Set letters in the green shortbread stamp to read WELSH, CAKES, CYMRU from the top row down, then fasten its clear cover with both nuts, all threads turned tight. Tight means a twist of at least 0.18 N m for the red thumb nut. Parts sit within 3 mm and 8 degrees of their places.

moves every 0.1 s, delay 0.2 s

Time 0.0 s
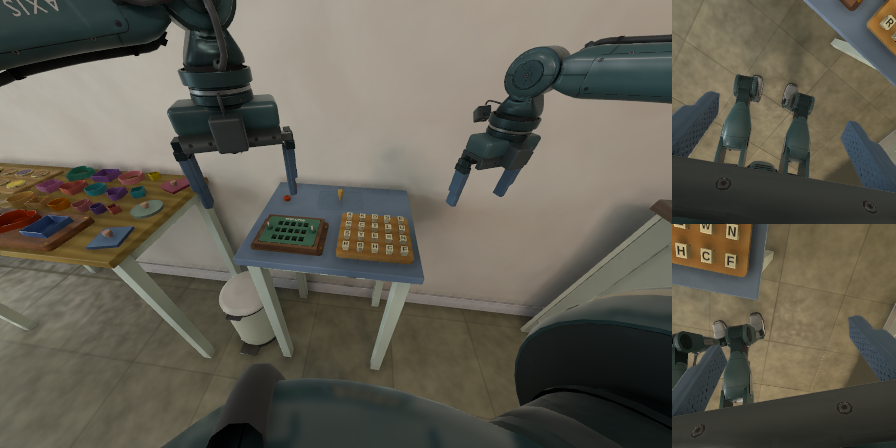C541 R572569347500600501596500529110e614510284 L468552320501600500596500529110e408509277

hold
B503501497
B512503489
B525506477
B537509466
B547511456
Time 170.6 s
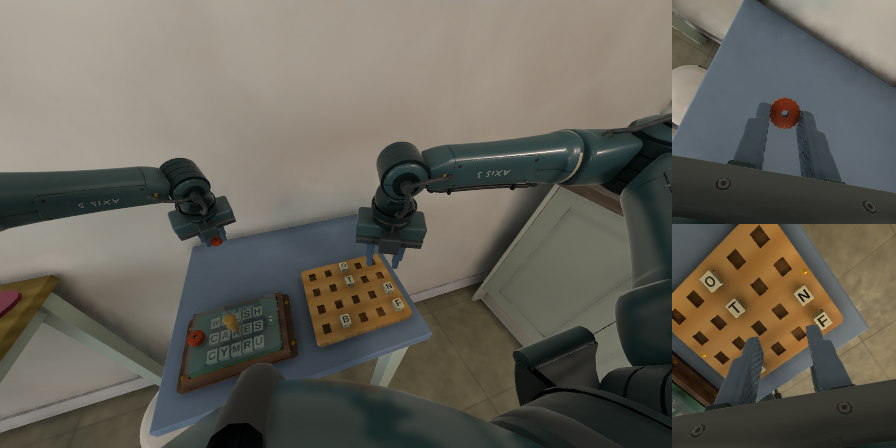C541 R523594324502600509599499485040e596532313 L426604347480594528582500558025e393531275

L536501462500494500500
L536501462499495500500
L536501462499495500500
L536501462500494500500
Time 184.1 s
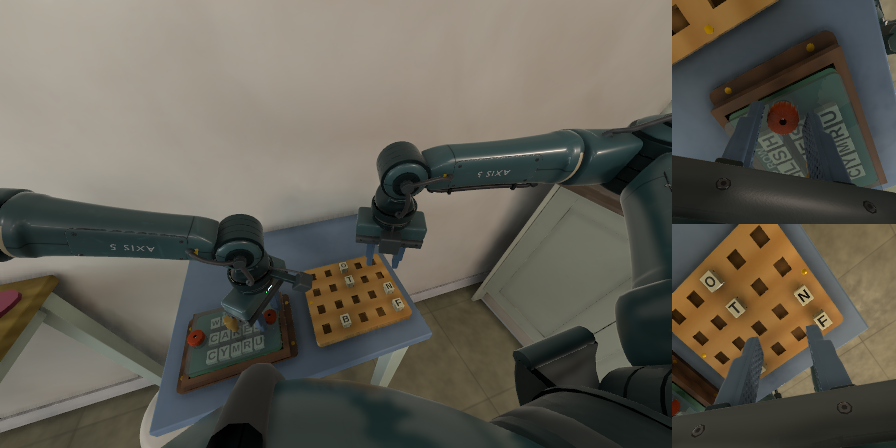C541 R523594324502600509599499485040e596532313 L466614305500600500472500404036e401530281

L500500499500510500500
L500500499500522500500
L500500499499538500500e500499500
L500500499499552500500
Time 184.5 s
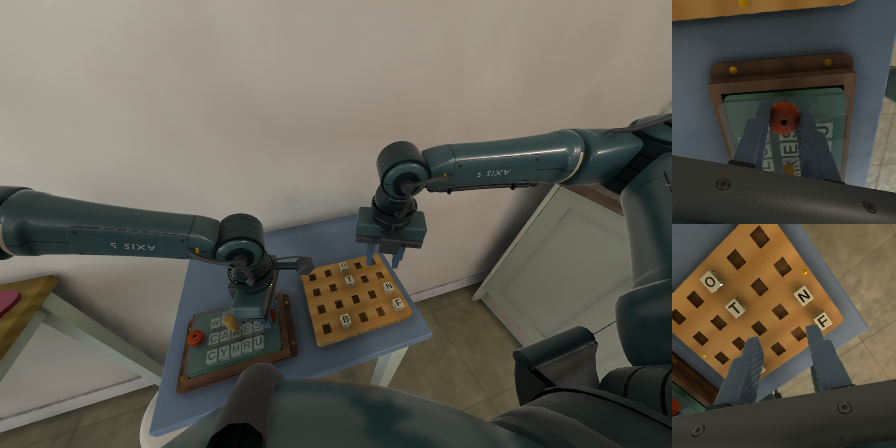C541 R523594324502600509599499485040e596532313 L466614305500600500496500400025e401530281

L500500499499559500500
L500500499499559500500
L500500499499559500500e500500500
L500500499499559501500
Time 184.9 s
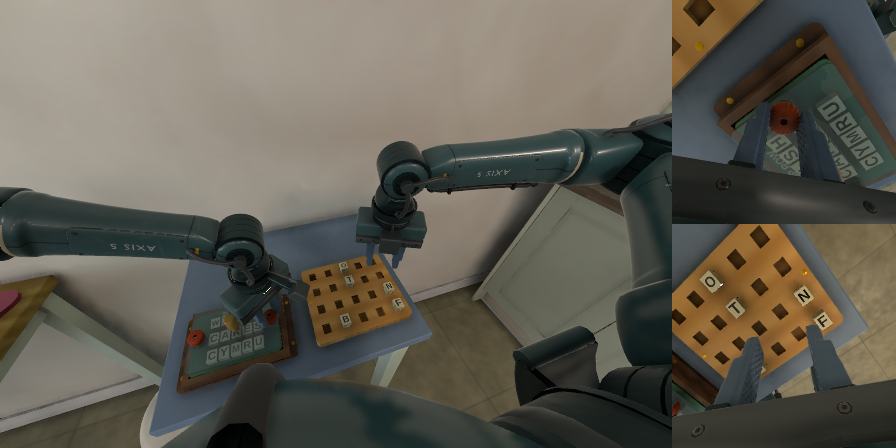C541 R523594324502600509599499485040e596532313 L466614305500600500435500424025e401530281

L500500499499560501500
L500500499499559501500
L500500499499559501500
L500500499499559501500e502499501
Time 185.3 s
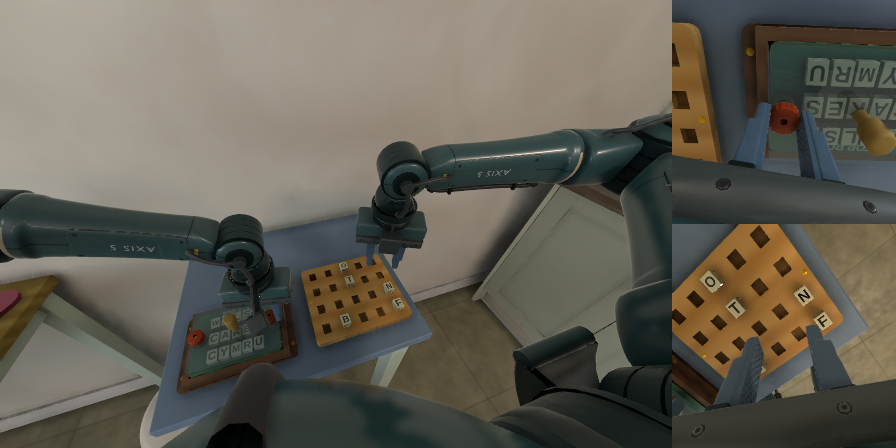C541 R523594324502600509599499485040e596532313 L466615305500600500400500500025e401531281

L500500499499560501500
L500500499499560501500
L500500499499559501500
L500500499499559501500e501500501
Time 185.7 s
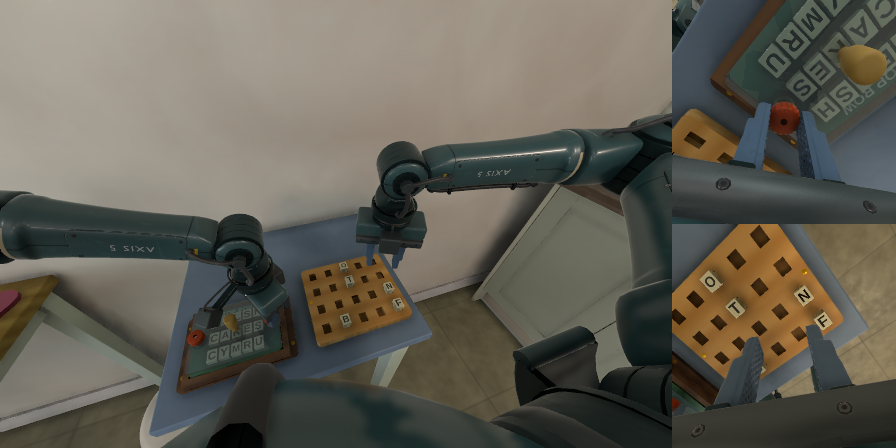C541 R523594324502600509599499485040e596532313 L466614305500600500434501575025e400531281

L500500499499559500500
L500500499499559500500
L500500499499559501500e502500501
L500500499499560501500
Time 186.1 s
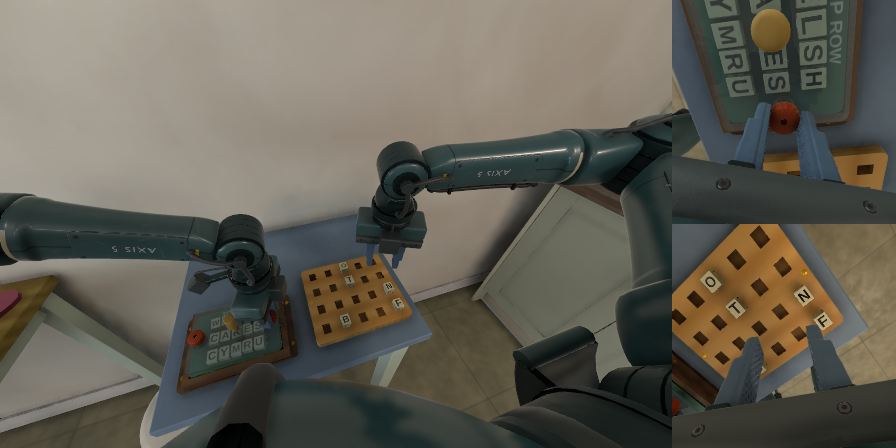C541 R523594324502600509599499485040e596532313 L466615305500600500514500599025e400532281

L500500499499560501500
L500500499499559501500
L500500499499559501500e502498501
L500500499499559501500
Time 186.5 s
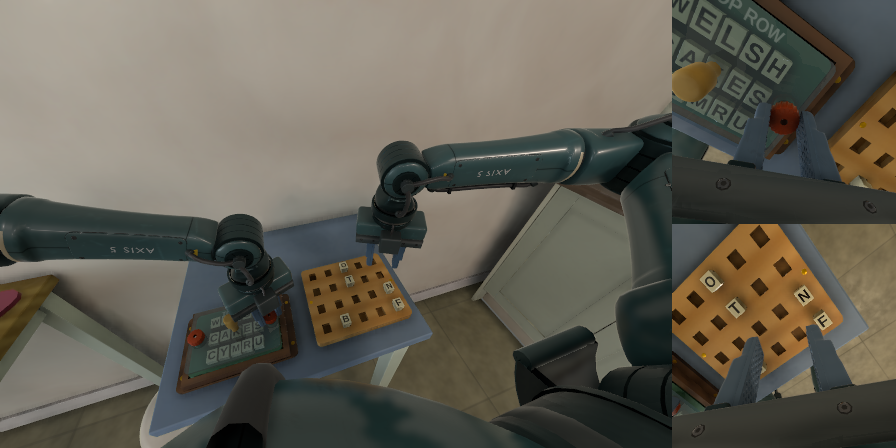C541 R523593324502600509599499485040e596532313 L466614305500600500584500554025e400533280

L500500499499559501500
L500500499499559501500
L500500499499559502500
L500500499499556502500e503498502
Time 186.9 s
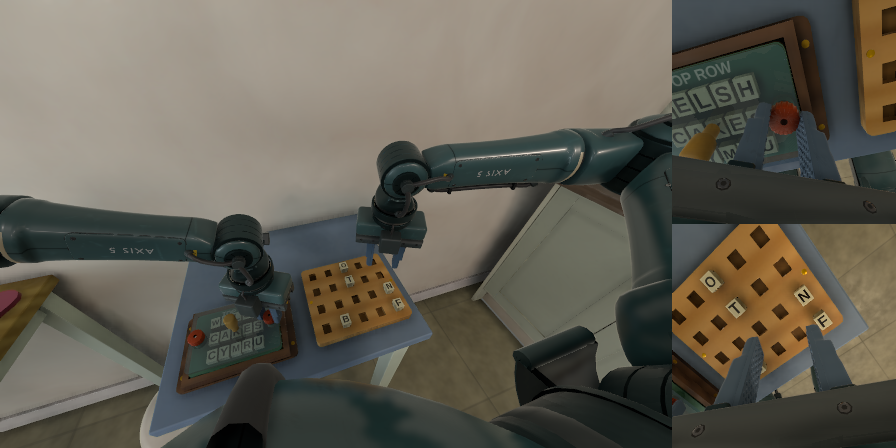C541 R523593324502600509599499485040e596532313 L466615305501600500596499472025e400533280

L500500499500536501500
L500500499500514501500
hold
hold
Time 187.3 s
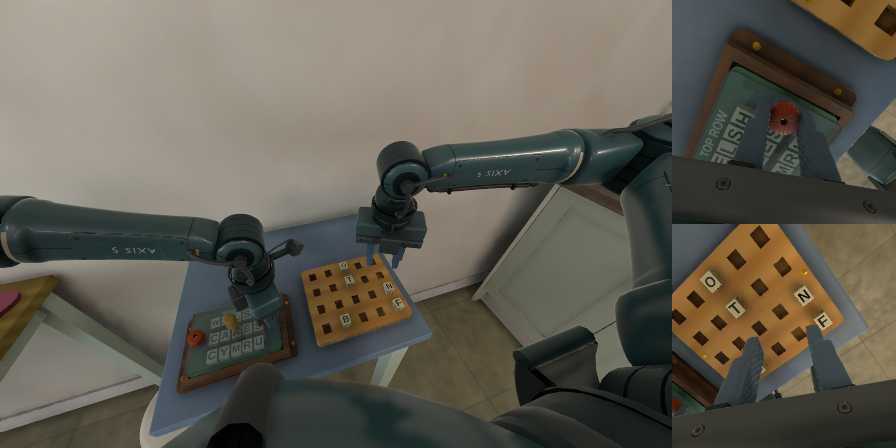C541 R523594324502600509599499485040e596532313 L466615305500600500553500415025e400533281

L500500499500499500511
hold
hold
hold
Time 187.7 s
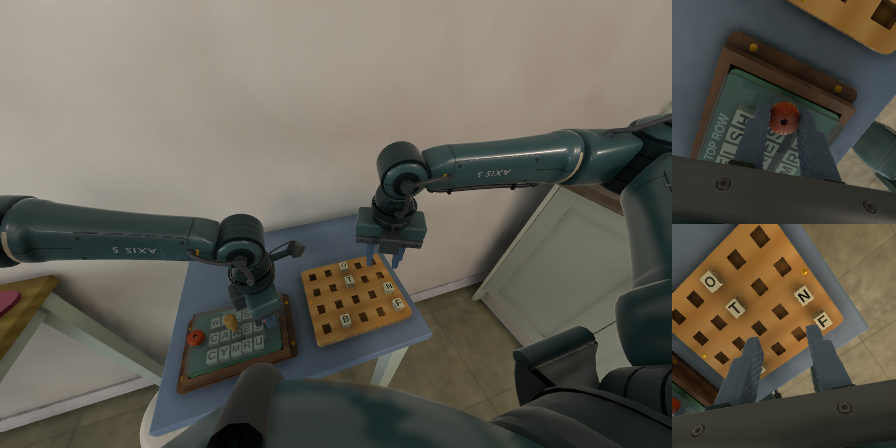C541 R523594324502600509599499485040e596532313 L466615305500600499550499414026e400533281

L499500501500496501500
L499500500500475500500
L500500500500453500500
L500500500501441500500e500499500
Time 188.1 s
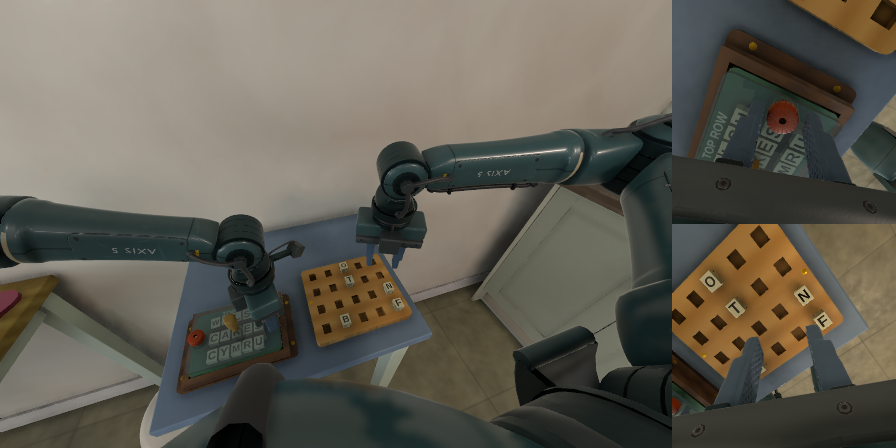C541 R523594324502600509599499485040e596532313 L466615305500600499553500415036e400533281

L500500500501439500500
L500500500501439500500e501497500
L500500500500438500500
L500499500500438500500
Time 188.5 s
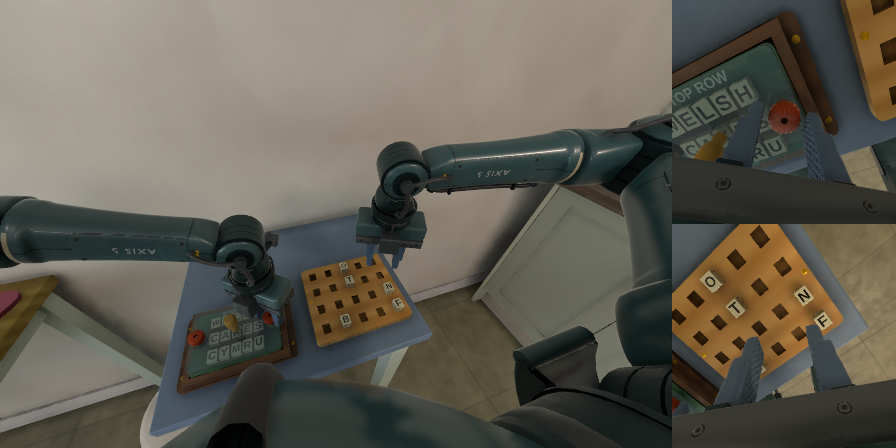C541 R523594324502600509599499485040e596532313 L466615305500600500597500475036e400533281

L500499500501438500500
L500500500501439500500e500498500
L500501500501439500500
L500500500501439500500
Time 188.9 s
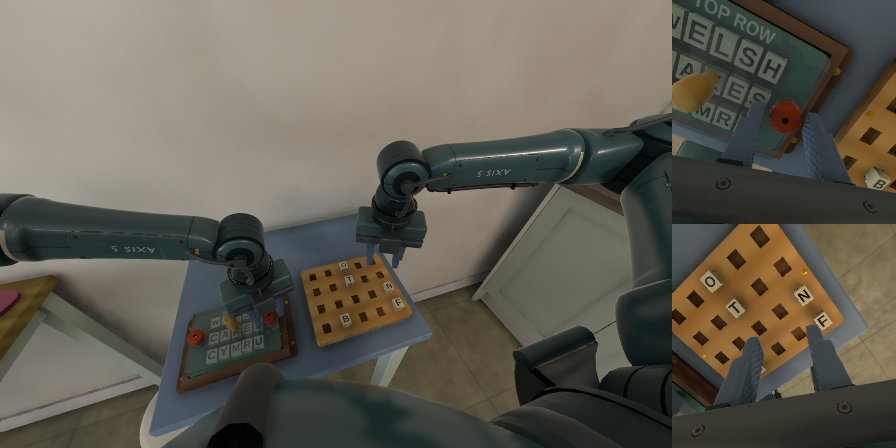C541 R523593324502600509599499485040e596532313 L466614305500600499580501560036e400533281

L500500500500439500500e501497500
L500500500500438500500
L501500500501438500500
L501500500501439500500
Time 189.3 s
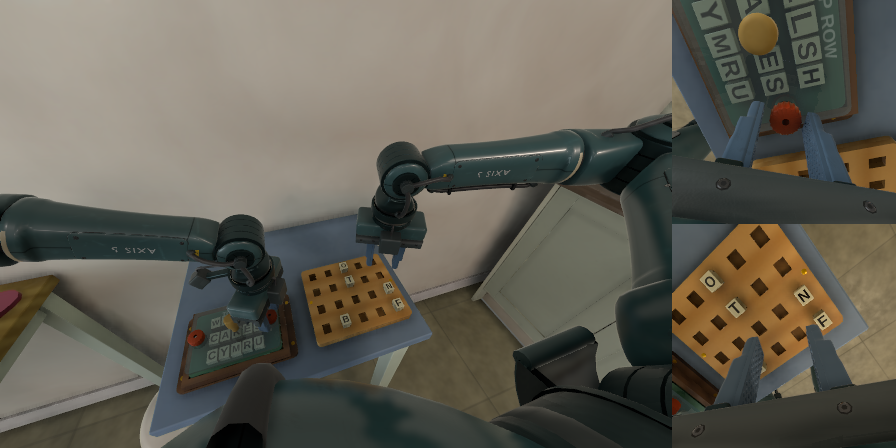C541 R523594324502600509599499485040e596532313 L466615304500600499504501600036e400532281

L500500500501439500500
L500500500501439500500e501496500
L500500500501438500500
L500500500501438500500
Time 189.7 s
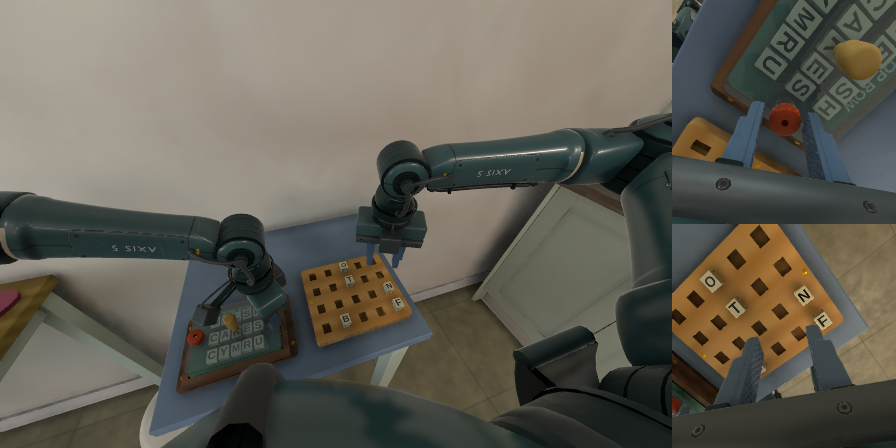C541 R523593324502600509599499485040e596532313 L466614305500600499425500566036e401532281

L499500500500438500500
L500500500500439500500e500497500
L500500500501439500500
L500500500501438500500
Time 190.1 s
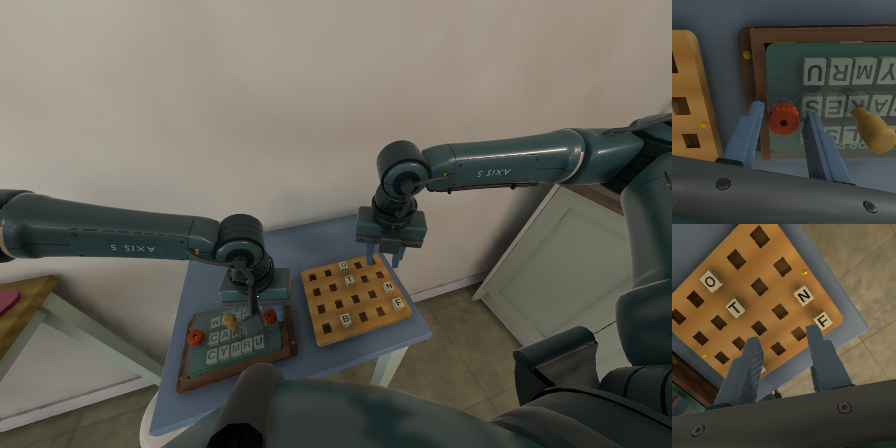C541 R523593324502600509599499485040e596532313 L466614305500600499402500482036e401531281

L500500500500439500500
L500500500500439500500e503497501
L500500500501443500464
L500500500501465500500
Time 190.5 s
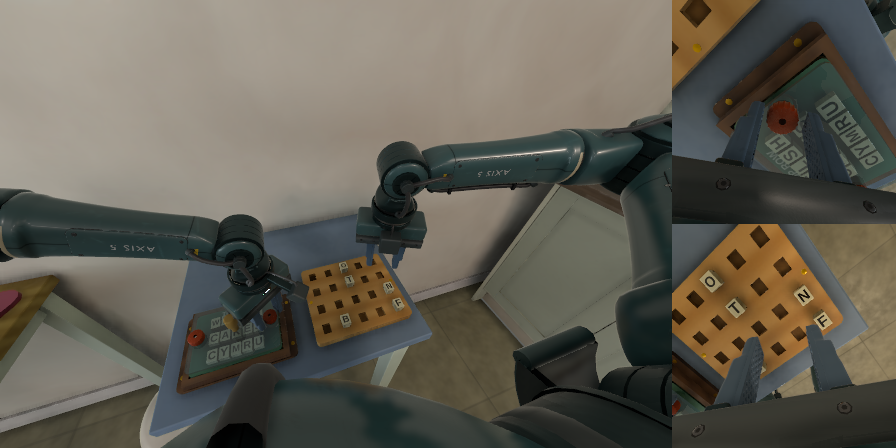C541 R523594324502600509599499485040e596532313 L466615305500600499452499412036e401531281

L500500500500491500500
L500500499499510500500
L500500499499522500500
L500500499499538500500
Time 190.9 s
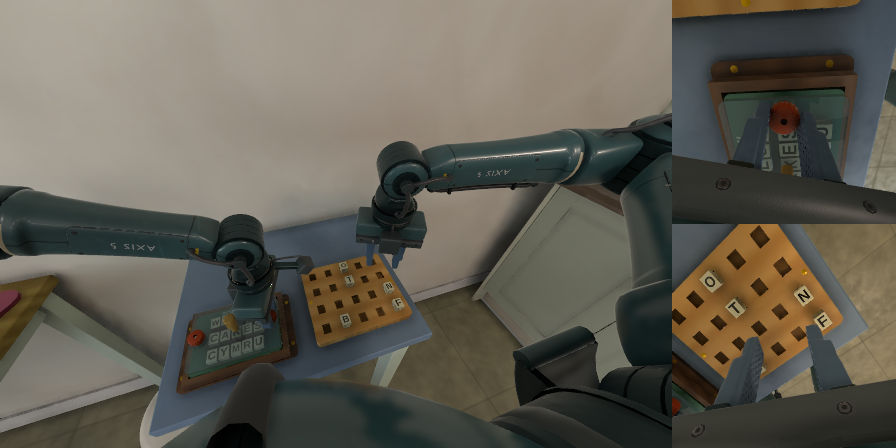C541 R523594324502600509599499485040e596532313 L466615305500600500501500400025e401530281

L500500499499551500500
L500500499499558501500e502500501
L500500499499559501500
L500500499499559501500
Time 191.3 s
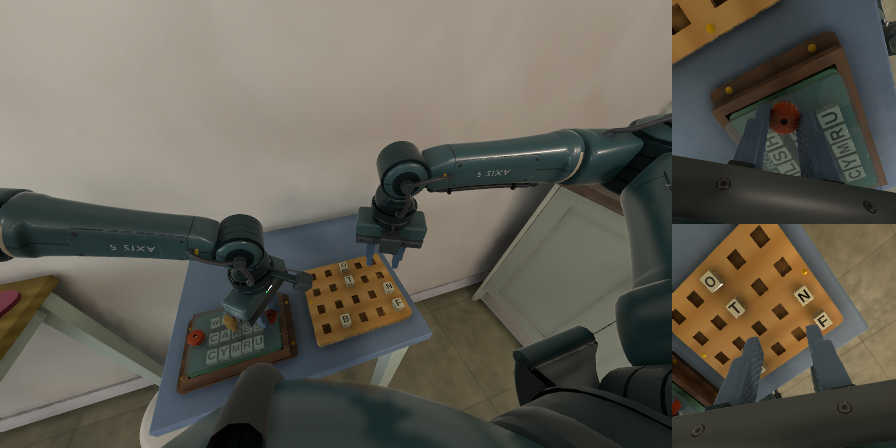C541 R523594324502600509599499485040e596532313 L466615305500600500453500412025e401531281

L500500499499559501500
L500500499499560501500e502498501
L500500499499560501500
L500500499499559502500
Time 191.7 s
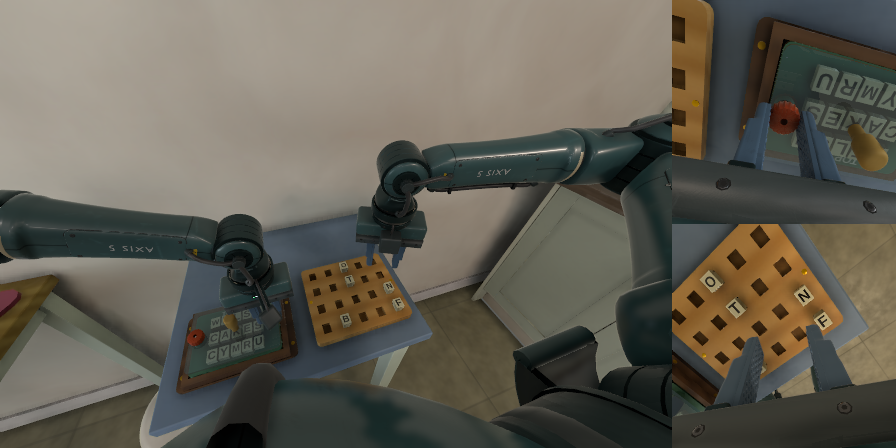C541 R523593324502600509599499485040e596532313 L466614305501600500402501478025e400531281

L500500499499559502500
L500500499499559501500
L500500499499559501500e501500501
L500500499500559501500
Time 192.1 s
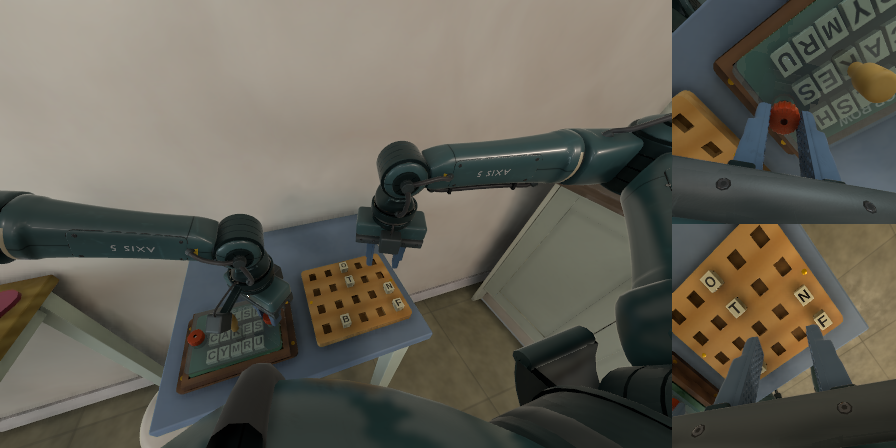C541 R523593324502600509599499485040e596532313 L466615305500600500420501560025e400532281

L500500499500560500500
L500500499499560500500
L500500499499559500500e500500500
L500500499499559500500
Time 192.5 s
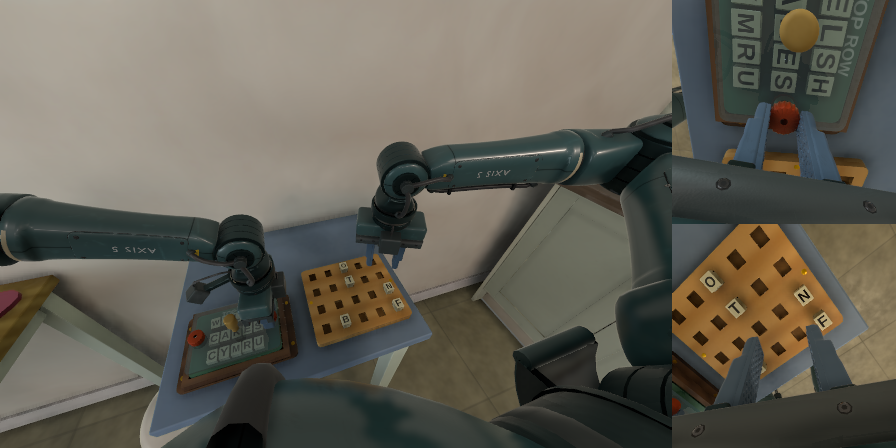C541 R523594324502600509599499485040e596532313 L466615305500600500493500600025e400533281

L500500499499559501500
L500500499499560501500e502499501
L500500499499559501500
L500500499499559501500
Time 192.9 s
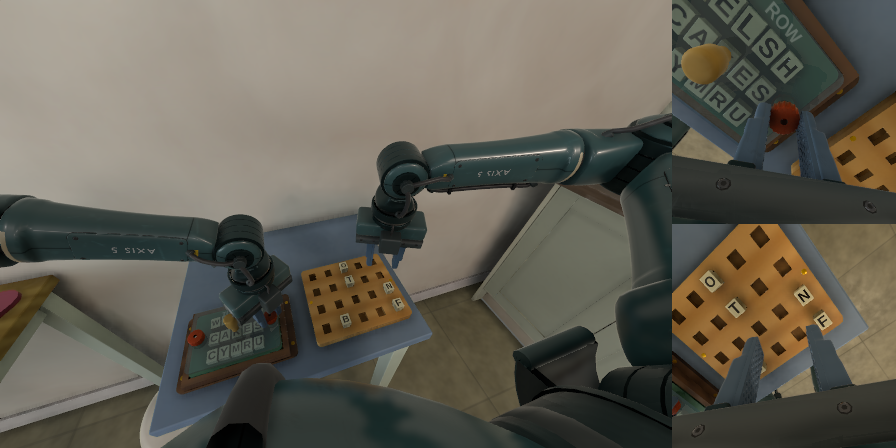C541 R523594324502600509599499485040e596532313 L466615305500600500571500571025e400533281

L500500499499559501500
L500500499499560501500e502499501
L500500499499559501500
L500500499499559501500
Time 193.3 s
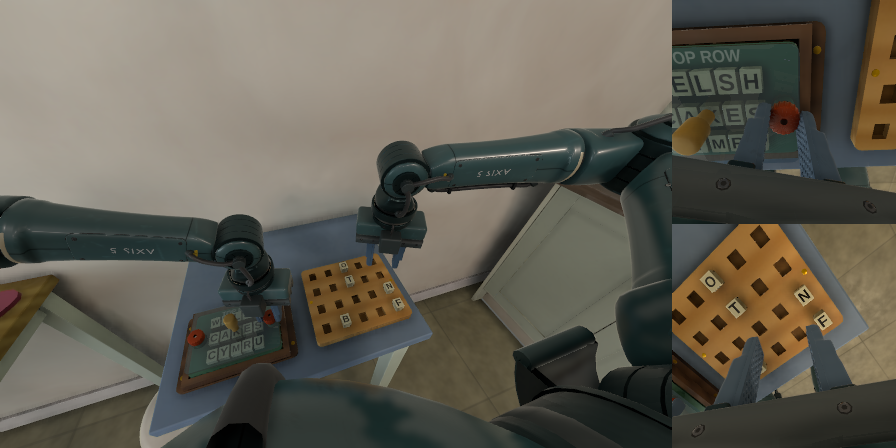C541 R523593324502600509599499485040e596532313 L466615305501600500600499493025e400533280

L500500499499555501500
L500500499500536501500
hold
L500500499500502501500
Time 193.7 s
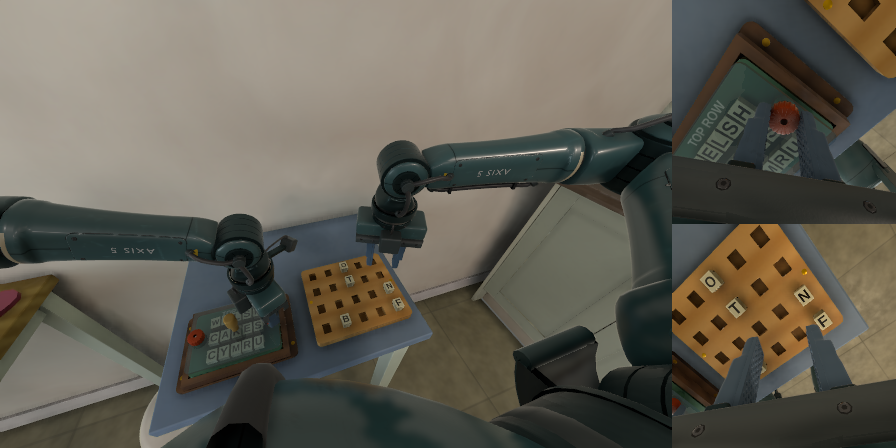C541 R523593324502600509599499485040e596532313 L466615305501600499561499421025e400534280

hold
L500500499500500501511
hold
hold
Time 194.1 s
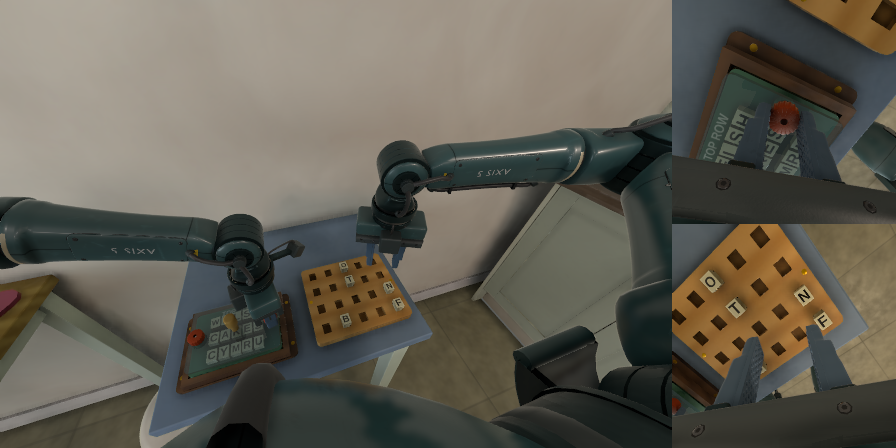C541 R523593324502600509599499485040e596532313 L466615305500600500551500414025e400534280

hold
L500500501500495500500e500496500
L500500500500475500500e500497500
L500500500500453500500
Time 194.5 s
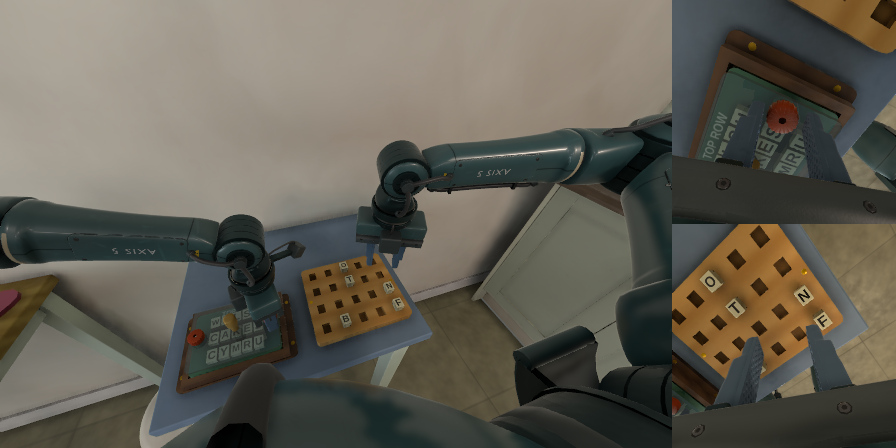C541 R523593324502600509599499485040e596532313 L466615304500600500551500414036e400534281

L500500500500441500500
L499500500501439500500e501498500
L499500500501439500500
L500500500501439500500
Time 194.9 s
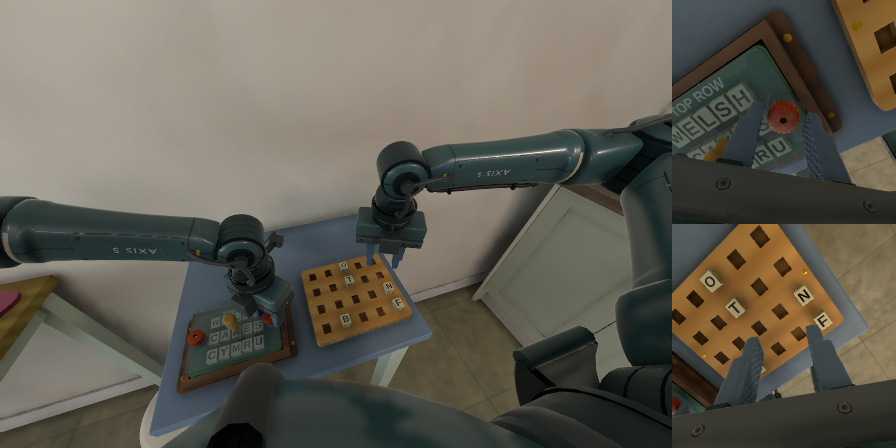C541 R523594324502600509599499485040e596532313 L466615305500600499594500465036e400533281

L500500500500438500500e500499500
L500500500500438500500
L500500500501439500500
L501500500501439500500e500498500
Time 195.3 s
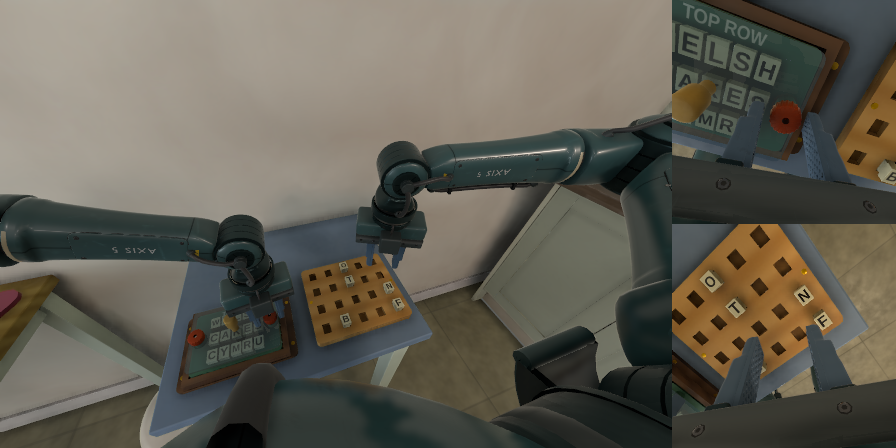C541 R523593324502600509599499485040e596532313 L466615304500600499586501551036e400533281

L500500500501438500500
L500500501501438500500
L500500500501439500500e500499500
L500500500500439500500
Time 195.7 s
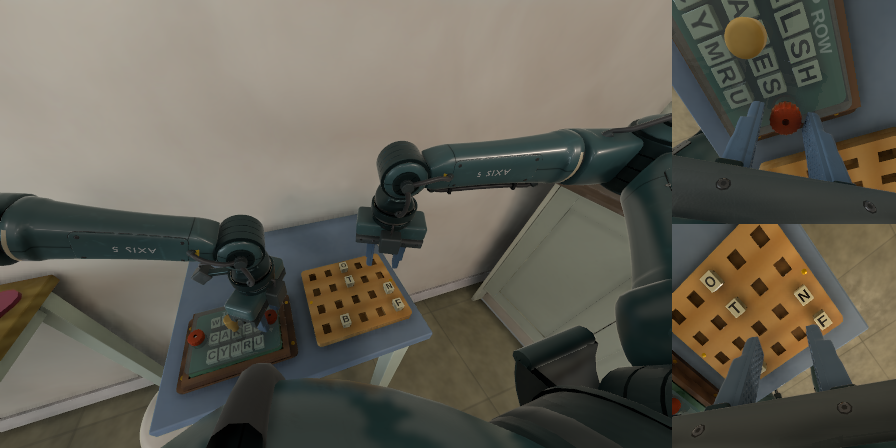C541 R523593324502600509599499485040e596532313 L466615305499600500515501599036e400532281

L500500500500439500500
L500500500501438500500e501497500
L500500500501438500500
L501500500501439500500
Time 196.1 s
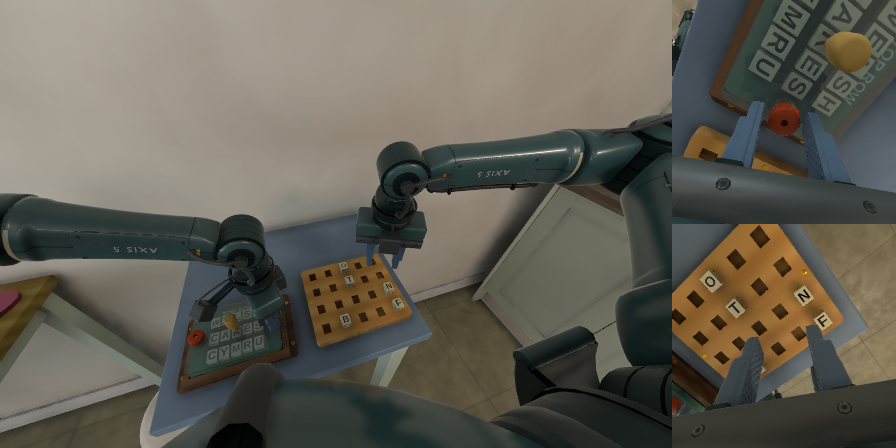C541 R523594324502600509599499485040e596532313 L466615305500600499433500574036e400533281

L500500500501439500500
L500500500501439500500e501496500
L500500500500438500500
L500500500500438500500
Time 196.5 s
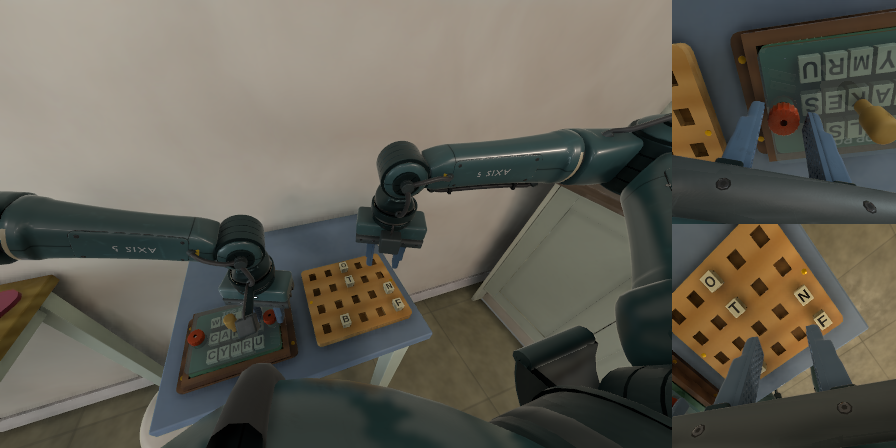C541 R523593324502600509599499485040e596532313 L466615305500600500400500494036e401532281

L500500500500439500500
L500500500501439500500e501497500
L500500500501438500500
L500500500500443500464
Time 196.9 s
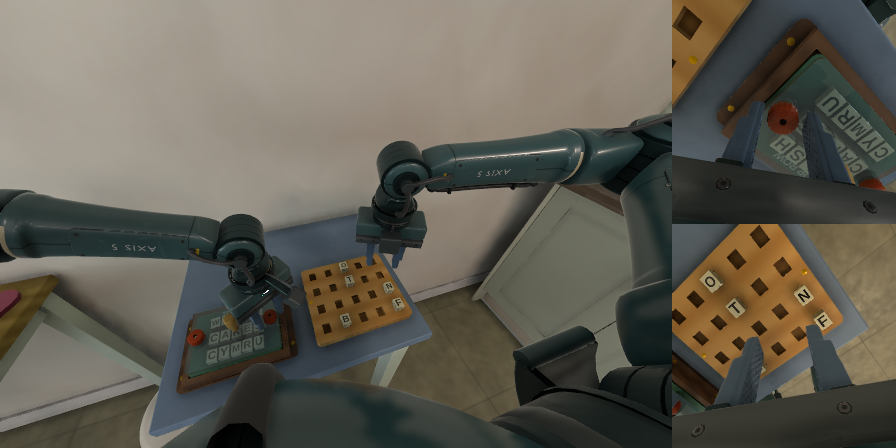C541 R523593324502600509599499485040e596532313 L466615305500600499442499419036e401531281

L500500500500466500500
L500500500500491500500
L500500499500510500500
L500500499500522500500
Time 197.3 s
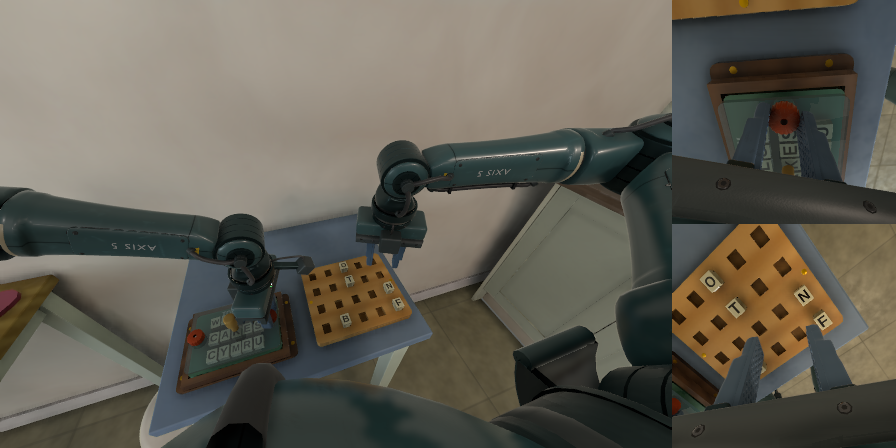C541 R523593324502600509599499485040e596532313 L466615305500600499501499400025e401530281

L500500499500538500500e500499500
L500500499499552500500
L500500499499558500500
L500500499499560500500
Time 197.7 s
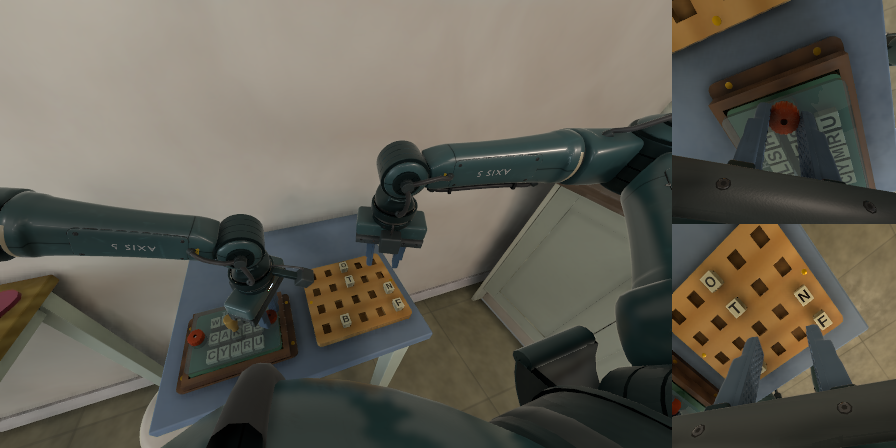C541 R523593324502600509599499485040e596532313 L466615305500600500462500407025e401531281

L500500499499560500500e501498500
L500500499499559501500
L500500499499559501500
L500500499499559501500
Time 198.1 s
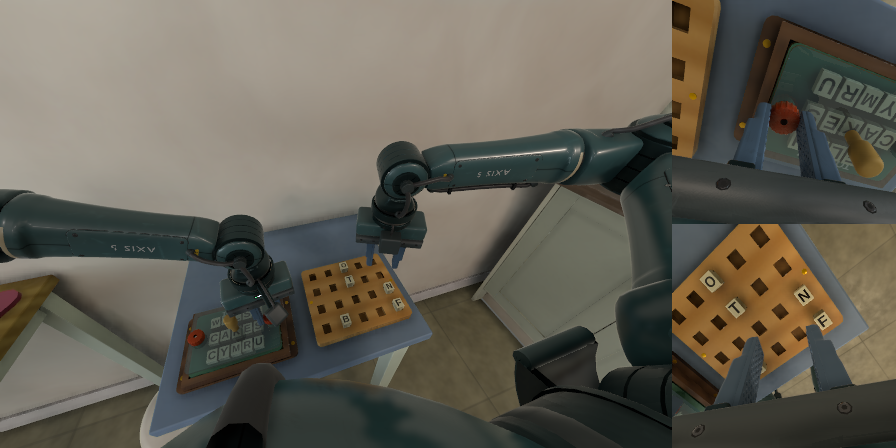C541 R523593324502600509599499485040e596532313 L466615305500600500405500469025e401531281

L500500499499559501500
L500500499499559501500
L500500499499559501500e502499501
L500500499499560501500
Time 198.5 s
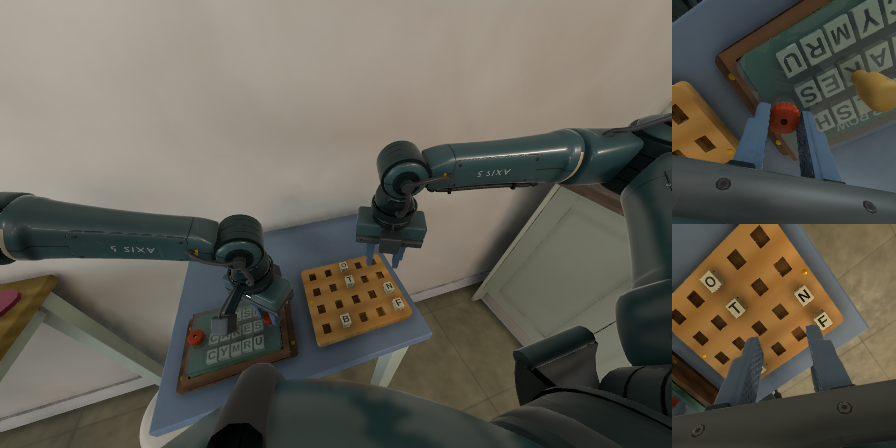C541 R523593324502600509599499485040e596532313 L466615305501600500414501551025e400532281

L500500499499559501500
L500500499499559501500
L500500499499559501500e501499501
L500500499499560500500
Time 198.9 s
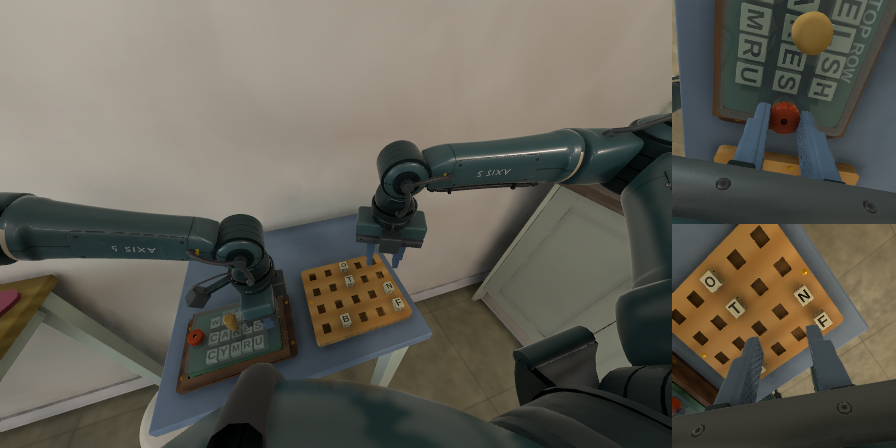C541 R523593324502600509599499485040e596532313 L466615305500600500482500598025e400532281

L500500499499560500500
L500500499499559501500
L500500499499559501500e502499501
L500500499499559501500
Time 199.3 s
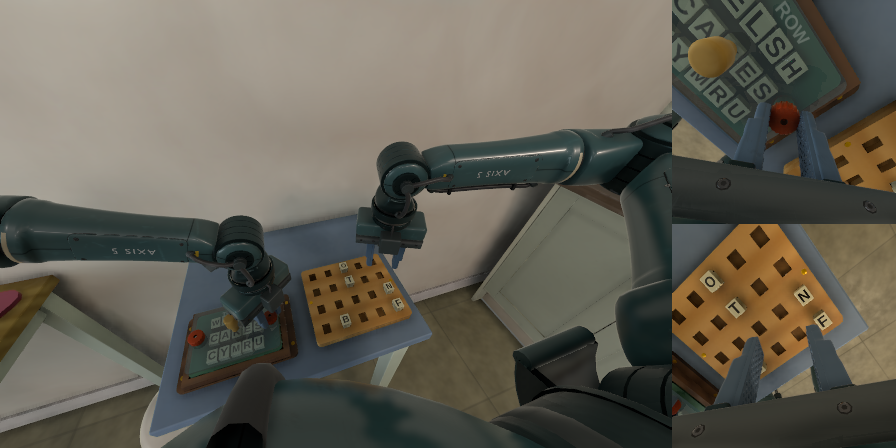C541 R523594324502600509599499485040e596532313 L466615305500600500564500577025e400533281

L500500499499559501500
L500500499499559501500
L500500499499560501500e502499501
L500500499499560502500
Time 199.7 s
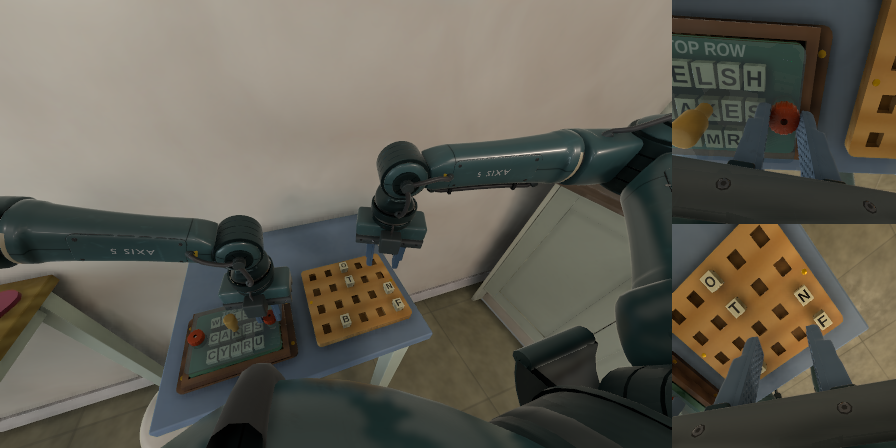C541 R523594324502600509599499485040e596532313 L466615305501600500600499503025e400533280

L500500499499559502500
L500501499499555501500
L500501499500535501500
L500500499500514501500
